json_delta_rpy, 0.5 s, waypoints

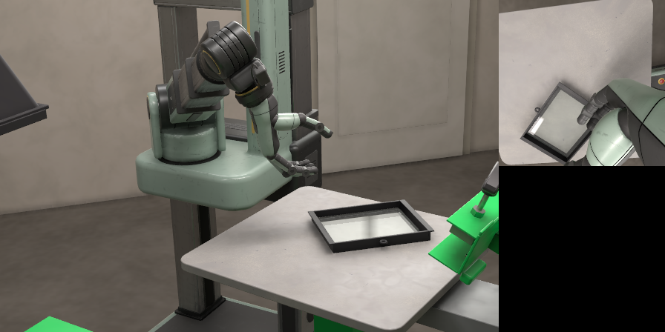R 448 570 1094, -62 67 -41, 27 -31 -91, 52, tips 15 13 124, 21 80 126, 4 81 125, -13 81 122. Camera 1632 1186 1575, -79 -50 -35, -52 85 -5

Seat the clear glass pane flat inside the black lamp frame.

{"done": true}
